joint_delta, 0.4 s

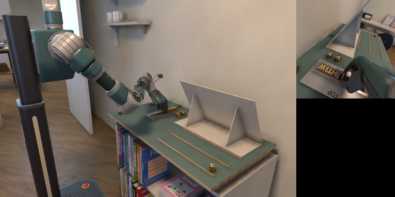R joints 39 15 -49 82 1 -107 134, 599 -113 97, 35 9 -93, -1 -100 -10, 11, tips 15 28 124, 15 64 125, 6 45 63, -10 42 56, -22 41 51. Torso joints 653. Base. Camera -161 -1015 569, 55 77 -32, 81 -58 -1

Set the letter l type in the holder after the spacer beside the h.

R513484476460474497498489t501511497i502489497m500500500r500499500l501499501 B500500500
